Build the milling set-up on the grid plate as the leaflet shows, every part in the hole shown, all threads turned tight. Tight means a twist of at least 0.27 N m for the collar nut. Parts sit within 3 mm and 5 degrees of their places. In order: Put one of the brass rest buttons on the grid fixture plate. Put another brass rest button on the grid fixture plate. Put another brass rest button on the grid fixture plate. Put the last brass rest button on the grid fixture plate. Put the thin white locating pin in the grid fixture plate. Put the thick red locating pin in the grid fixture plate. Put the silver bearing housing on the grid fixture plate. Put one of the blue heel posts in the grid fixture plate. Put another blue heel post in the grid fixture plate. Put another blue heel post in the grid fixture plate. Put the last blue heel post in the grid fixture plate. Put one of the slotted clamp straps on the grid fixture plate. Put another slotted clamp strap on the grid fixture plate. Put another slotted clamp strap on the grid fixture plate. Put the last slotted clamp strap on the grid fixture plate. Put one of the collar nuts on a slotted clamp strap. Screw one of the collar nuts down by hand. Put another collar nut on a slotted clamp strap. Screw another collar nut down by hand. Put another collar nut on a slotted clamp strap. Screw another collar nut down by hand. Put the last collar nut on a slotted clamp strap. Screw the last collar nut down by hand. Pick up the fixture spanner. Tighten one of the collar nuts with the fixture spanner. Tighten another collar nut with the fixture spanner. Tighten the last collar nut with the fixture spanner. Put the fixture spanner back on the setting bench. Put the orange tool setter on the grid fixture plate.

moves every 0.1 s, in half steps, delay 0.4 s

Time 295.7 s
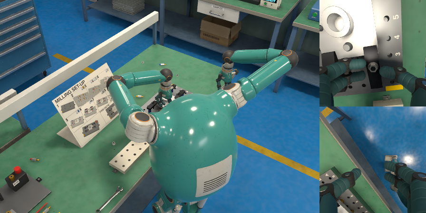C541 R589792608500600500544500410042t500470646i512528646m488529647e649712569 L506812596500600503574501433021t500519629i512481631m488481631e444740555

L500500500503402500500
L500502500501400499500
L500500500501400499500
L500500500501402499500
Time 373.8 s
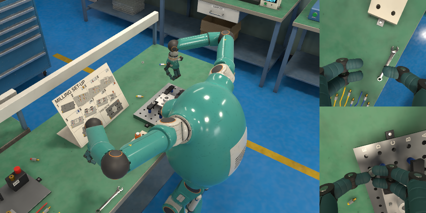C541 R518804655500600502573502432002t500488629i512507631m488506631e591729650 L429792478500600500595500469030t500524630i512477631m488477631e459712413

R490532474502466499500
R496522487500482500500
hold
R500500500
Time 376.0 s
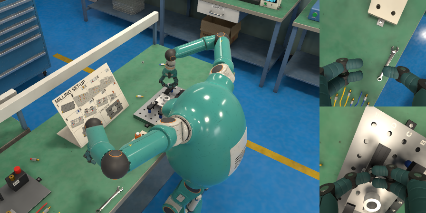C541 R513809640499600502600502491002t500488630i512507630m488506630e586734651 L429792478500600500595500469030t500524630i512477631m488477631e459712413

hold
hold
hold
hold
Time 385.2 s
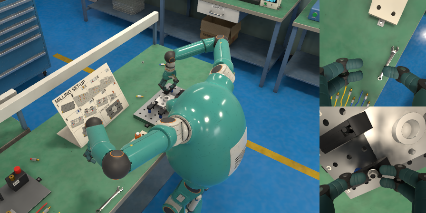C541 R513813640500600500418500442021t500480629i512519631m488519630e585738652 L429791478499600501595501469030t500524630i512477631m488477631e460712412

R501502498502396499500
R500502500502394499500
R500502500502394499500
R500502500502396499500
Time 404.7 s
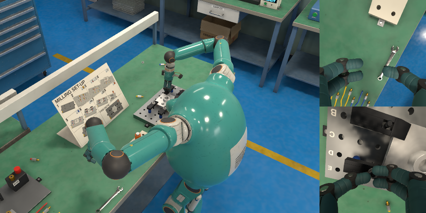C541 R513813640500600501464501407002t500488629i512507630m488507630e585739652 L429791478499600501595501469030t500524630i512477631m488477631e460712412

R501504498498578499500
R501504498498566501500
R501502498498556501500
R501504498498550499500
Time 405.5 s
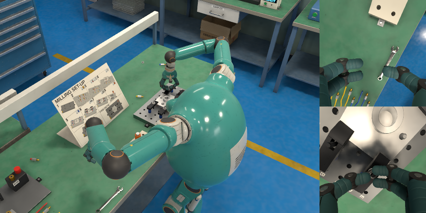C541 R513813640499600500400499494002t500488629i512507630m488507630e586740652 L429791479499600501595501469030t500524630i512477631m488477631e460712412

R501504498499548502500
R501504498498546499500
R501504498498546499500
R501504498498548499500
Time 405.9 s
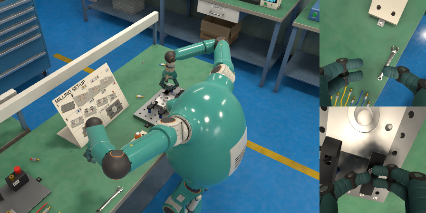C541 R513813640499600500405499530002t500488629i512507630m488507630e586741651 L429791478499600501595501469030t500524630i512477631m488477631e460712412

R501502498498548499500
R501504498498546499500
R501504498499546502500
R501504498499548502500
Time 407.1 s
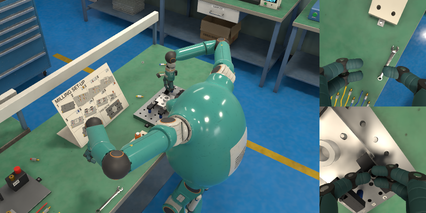C541 R513813640498600500468499595002t500488629i512506630m488509631e587742651 L429791478499600501595501469030t500524630i512477631m488477631e460712412

Rt500503499i500498499m500497499
Rt500500499i500499500m500499500
Rt500498500i500502500m500502500
Rt500497500i500503500m500503500
Rt500495500i500505500m500505500
Rt500490500i500512500m500511499
Rt500490501i500514500m500512499
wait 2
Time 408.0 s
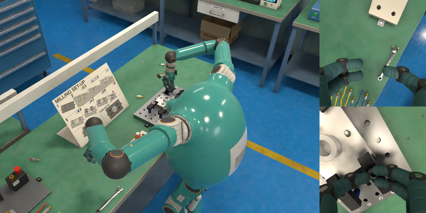C541 R513813640498600500460499592005t500487629i512508631m488510632e587742651 L429791478499600501595501469030t500524630i512477631m488477631e460712412

Rt500499500i500502500
hold
hold
hold
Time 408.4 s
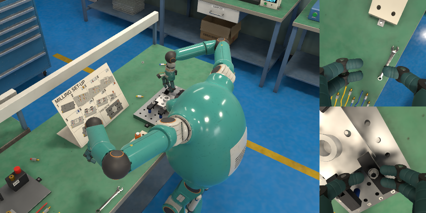C541 R513813640498600500460499592027t500477630i512521631m488521631e587742651 L429791478499600501595501469030t500524630i512477631m488477631e460712412

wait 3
R499494502
R498486501502500501500
R498484501
R500488500
hold
hold
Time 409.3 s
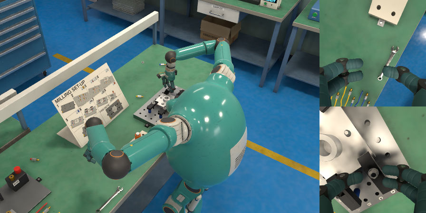C541 R513813640498600500460499592030t500476630i512523631m488523631e587742651 L429791478499600501595501469030t500524630i512477631m488477631e460712412

hold
R500482500
R500464500
R498460499499500498500
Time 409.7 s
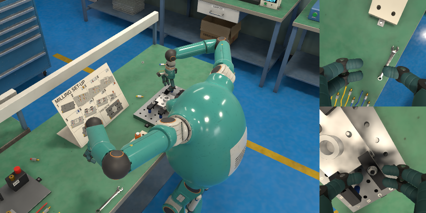C541 R513810640498600501460498592030t500476630i512523631m488523631e587741651 L429791478499600501595501469030t500524630i512477631m488477631e460712412

R501466498497500495500
R500480500
hold
hold
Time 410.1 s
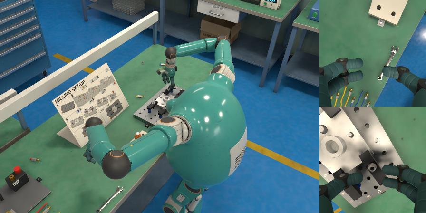C541 R513805640498600501460499592030t500476630i512523631m488523631e587739651 L429791479499600501595501469030t500524630i512477631m488477631e460712412

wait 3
R500504500
R500508500
R500510500
hold
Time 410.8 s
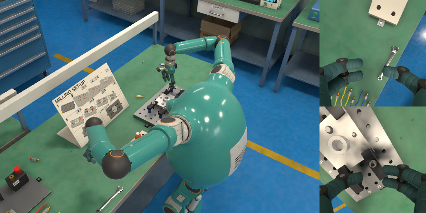C541 R513801640500600500460500592030t500476630i512523631m488523631e586738651 L429791478499600501595501469030t500524630i512477631m488477631e460712412

hold
hold
B500499502
B499495508
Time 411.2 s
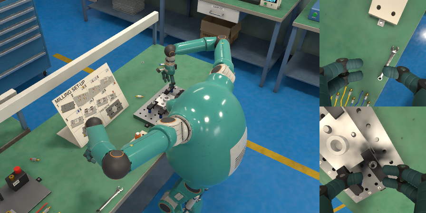C541 R513803640500600500460500592030t500476630i512523631m488523631e586738651 L429791478499600501595501469030t500524630i512477631m488477631e460712412

B498490517
B497485525
B496480533
B495476540
B495473546
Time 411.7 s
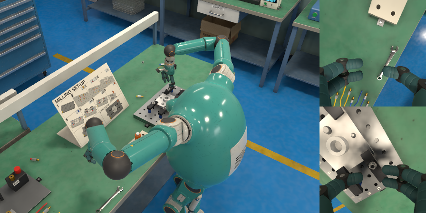C541 R512803640500600500459500591030t500476630i512523631m488523631e586738652 L430791478499600501595501470030t500524630i512477631m488477631e461712412

B495470550
B494467555
B494466558
B494464561
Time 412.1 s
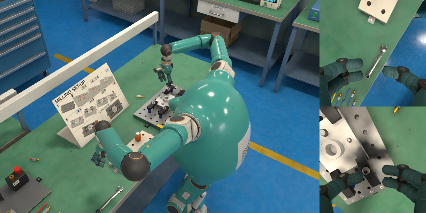C541 R506803642500600500451500587030t500476630i512523631m488523631e579738662 L441791473499600501598501480030t500524630i512477631m488477631e478712410

B494463562
B494464561
B494465560
B494466557
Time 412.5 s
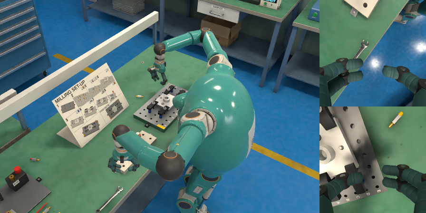C541 R497803645500600500437500577030t500476630i512523631m488523631e564738676 L460791467499600501600501496030t500524630i512477631m488477631e508712412

B494468554
B495471550
B495474544
B495478537
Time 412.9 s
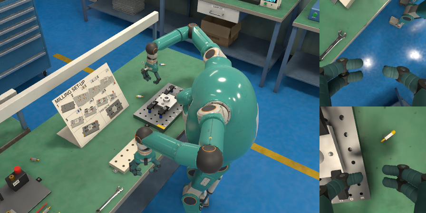C541 R485803646500600499423500564030t500476630i512523631m488523631e545738689 L483791464499600500599501515030t500524630i512477631m488477631e540712419

B496482530
B498486523
B499491515
R499500498 B499496507
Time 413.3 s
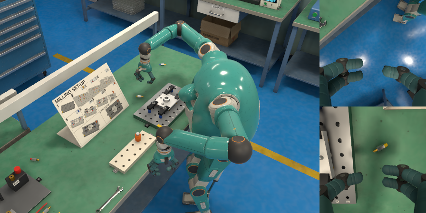C541 R475803645500600499414500551030t500476630i512523631m488523631e528738697 L501791465499600500595501531030t500524630i512477631m488477631e565712429

hold
hold
hold
hold
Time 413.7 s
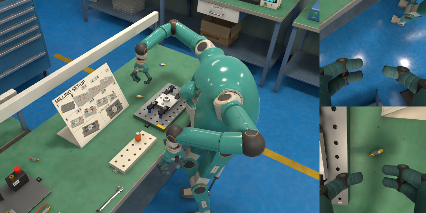C541 R471803644500600499411500545030t500476630i512523631m488523631e520738700 L510791467499600500593501538030t500524630i512477631m488477631e576712436

R499496532499488503500
R499500563499474503500
R500510587501464502500
R499518599503458501500
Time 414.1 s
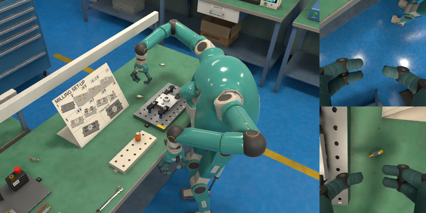C541 R471803644500600500411500545030t500476630i512523631m488523631e519738700 L511791466499600500593501538030t500524630i512477631m488477631e577712436

R499518606503456501500
R499518606501454502500
R499518606500454500500
R499518606503456501500
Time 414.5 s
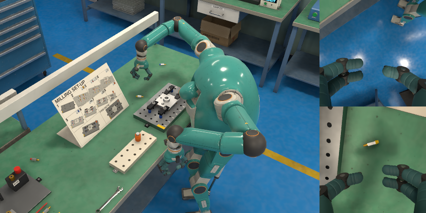C541 R471804656499600499404499529030t500476630i512523631m488523631e527734704 L511791467499600500593501538030t500524630i512477631m488477631e577712436

R499518606503456501500
R499518606503454501500
R499518606503454501500
R499518606503454501500
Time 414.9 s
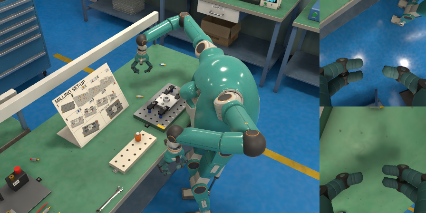C541 R470808679499600499400499495030t500476630i512523631m488523631e537729708 L511791467499600500593501538030t500524630i512477631m488477631e577712436

R499520606503454501500
R499520606503454501500
R497518605503456501500
R498518602503456501500e475534495
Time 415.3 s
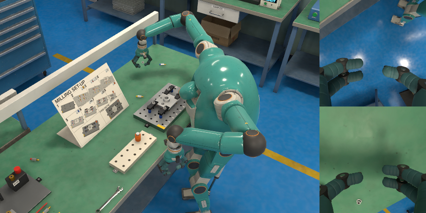C541 R470812703499600499408499462030t500476630i512523631m488523631e541728709 L511791467499600500593501538030t500524630i512477631m488477631e577712436

R500518584503462501500e473532492
R499514563503472501500e476530492
R499510534503486501500
R499504510
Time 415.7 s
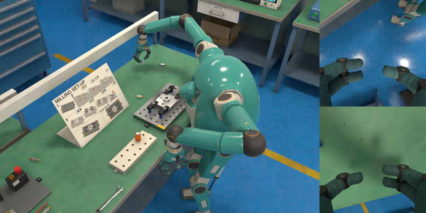C541 R470816727499600499426499433030t500476630i512523631m488523631e539734709 L511791467499600500593501538030t500524630i512477631m488477631e577712436

hold
hold
hold
hold
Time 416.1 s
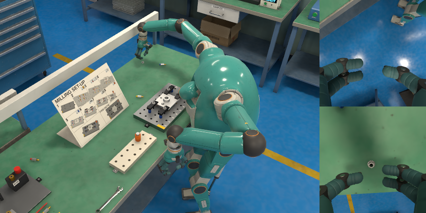C541 R470819741499600499442499419030t500476630i512523631m488523631e533740707 L511791467499600500593501538030t500524630i512477631m488477631e577712436

hold
R503498501
hold
R500500500
hold
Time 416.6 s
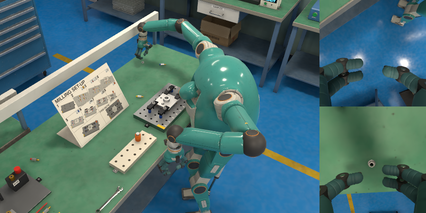C541 R469819741499600500442499419030t500476630i512523631m488523631e534740707 L511791467499600500593501538030t500524630i512477631m488477631e577712436

hold
R498524501499494498500
R498548501499488498500
R498552501502490499500
R499538503502494499500
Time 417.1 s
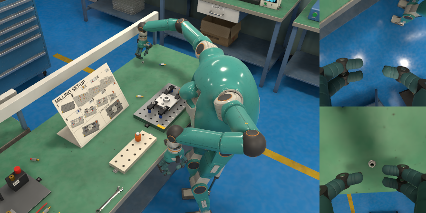C541 R470819741499600500442499419030t500476630i512523631m488523631e534740707 L511791467499600500593501538030t500524630i512477631m488477631e577712436

R501522502
hold
hold
hold
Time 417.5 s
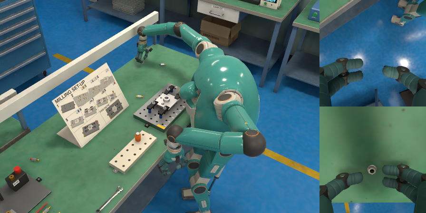C541 R469828741500600500447500415030t500476630i512523631m488523631e531745706 L510791467499600500593501538030t500524630i512477631m488477631e577712436

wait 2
R500502500
R502506499
R502506499
R499504498
R498504501
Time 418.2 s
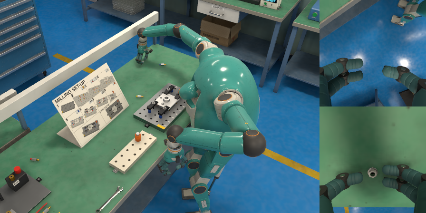C541 R470830741500600500448500415030t500476630i512523631m488523631e531747706 L511791467499600500593501538030t500524630i512477631m488477631e577712436

R500504500
R500504500
R500504500
R500506500
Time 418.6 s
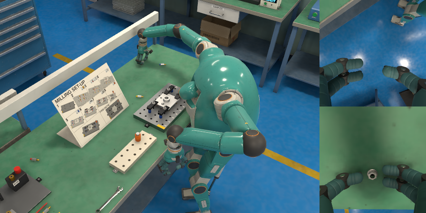C541 R470831741500600500448500415030t500476630i512523631m488523631e531748706 L511791467499600500593501538030t500524630i512477631m488477631e577712436

R500506500
R500504500
R500504500
R500506500
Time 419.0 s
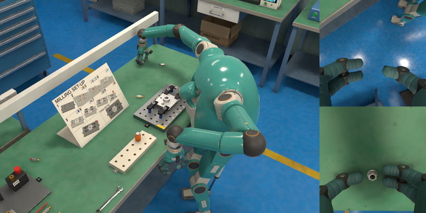C541 R470832741500600500448500415030t500476630i512523631m488523631e530748705 L511791467499600500593501538030t500524630i512477631m488477631e577712436

R500498500
R500494500
hold
hold
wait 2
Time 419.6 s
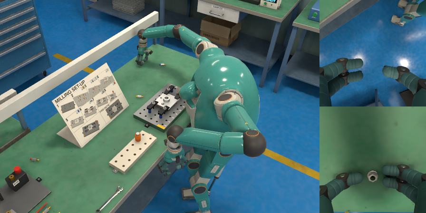C541 R470832741500600500448500415030t500476630i512523630m488523631e530749705 L511791467499600500593501538030t500524630i512477631m488477631e577712436

R500498500t500506500i500495500m500495500
R499496498
Ri500495500m500495500
Rt500503500i500495500m500495500
Ri500495500m500495500
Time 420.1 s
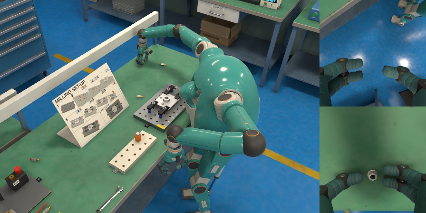C541 R470832741500600500448500415030t500476630i512523630m488523631e530748705 L511791467499600500593501538030t500524630i512477631m488477631e577712436

Rt500502500i500495500m500495500
Rt500503500i500495500m500495500
Rt500504500i500495500m500495500
Rt500504500i500495500m500495500
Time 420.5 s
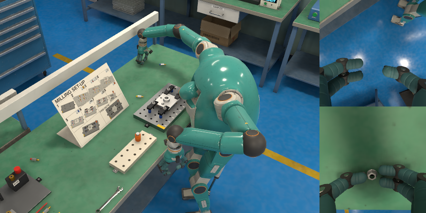C541 R470831741500600500448500415018t500482630i512516631m488517631e530748706 L511791467499600500593501538030t500524630i512477631m488477631e577712436

Rt500504499i500495500m500495500
Rt500505499i500495500m500495500
Ri500496500m500495500
R500502500t500500499i500499499m500499499
